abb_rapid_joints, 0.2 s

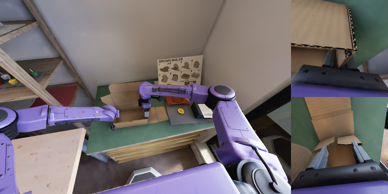R joints 88 32 82 95 -62 -97 6, 497 -91 87, -2 0 -100, -100 5 2, 69. L joints 103 32 50 108 -108 -65 107, 539 139 37, 50 6 -87, 5 99 9, 24. Torso joints 831. Base. Head -11 49. Camera 124 -15 665, 65 -13 -75, -20 -98 0
T_ROB_R: MoveAbsJ [87.5,31.9,81.7,95.4,-62.3,-97.3,6.3], vmax, fine, tool0;
T_ROB_R: g_MoveTo 69.3;
T_ROB_L: MoveAbsJ [102.9,32.2,50.2,108.5,-108.1,-64.7,106.6], vmax, fine, tool0;
T_ROB_L: g_MoveTo 24.3;
Set_torso [830.9];
Set_base [0.0,0.0,0.0];
Set_head [-11.4,48.7];

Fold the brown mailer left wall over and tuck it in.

T_ROB_R: MoveAbsJ [86.6,31.8,81.4,95.0,-63.7,-96.4,5.6], vmax, fine, tool0;
T_ROB_R: g_MoveTo 69.6;
T_ROB_L: MoveAbsJ [101.2,31.9,50.5,107.4,-109.7,-65.0,106.9], vmax, fine, tool0;
T_ROB_L: g_MoveTo 29.1;
Set_torso [829.7];
